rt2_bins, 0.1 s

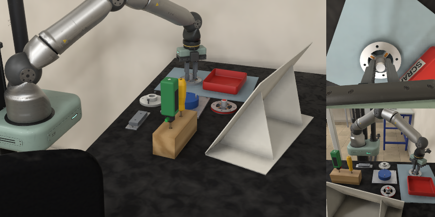R 459 508 753, 0 0 -100, 81 58 0, 21. Camera 929 -1154 1441, -30 85 -44, 94 33 0

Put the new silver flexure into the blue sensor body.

0 128 127 134 128 128 130 254
